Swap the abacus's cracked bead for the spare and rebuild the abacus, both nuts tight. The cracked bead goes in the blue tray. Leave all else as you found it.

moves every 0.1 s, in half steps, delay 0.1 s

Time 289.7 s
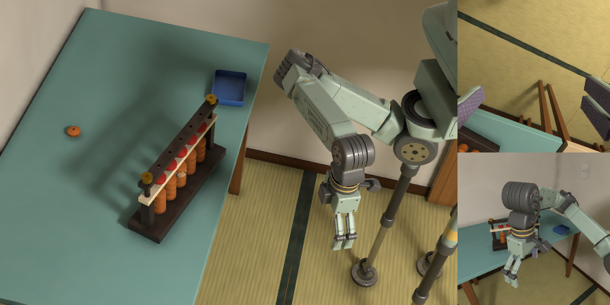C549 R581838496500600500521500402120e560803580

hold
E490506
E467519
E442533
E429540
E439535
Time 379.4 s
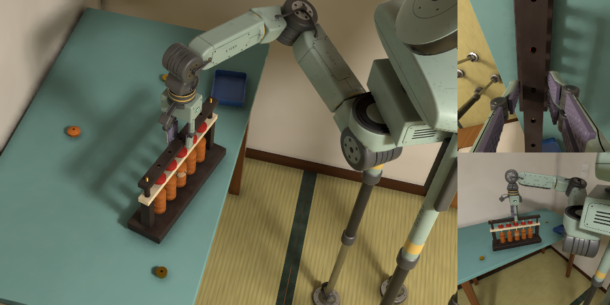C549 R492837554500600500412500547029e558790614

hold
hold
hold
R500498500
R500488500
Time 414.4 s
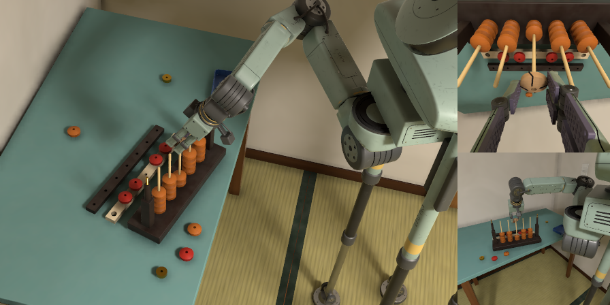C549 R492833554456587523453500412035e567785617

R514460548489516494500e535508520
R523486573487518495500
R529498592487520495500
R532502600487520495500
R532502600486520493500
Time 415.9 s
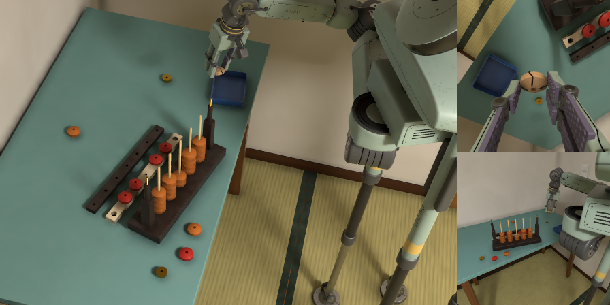C549 R515839623485598508411490455035e612804630

R524572571492522491500
R524574571494522489500
R524574571494522489500
R522570567494522491500
R521566565496520491500
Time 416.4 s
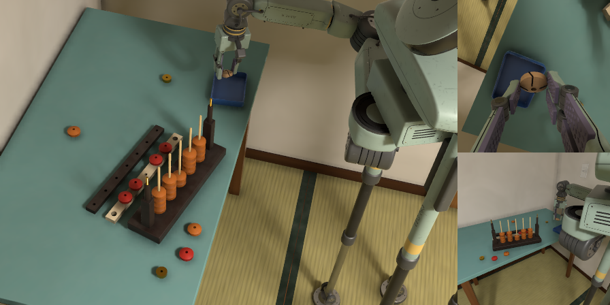C549 R522859642495600502403496475035e614813631

R516552550496516493500
R511534535499510494500
R506518517500506498500
R503508505
hold
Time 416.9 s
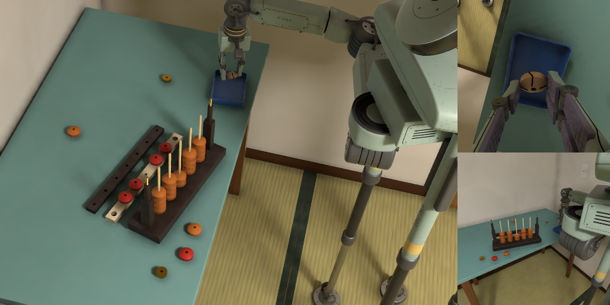C549 R525869652500600500401500486035e613816631

hold
hold
R498510498
R498526498
R498544498
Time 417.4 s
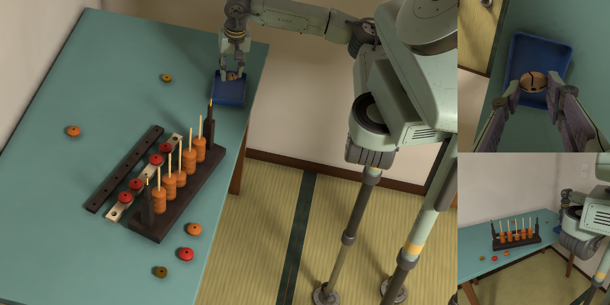C549 R525872652500600500401500486035e613817631

R498554498
R500548498
R500532498
R502516500
R500506500
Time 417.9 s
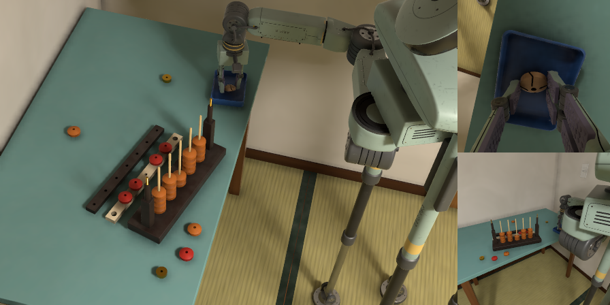C549 R525882652500600500401500486035e613822631

hold
hold
R500500500500500500515
hold
hold
hold
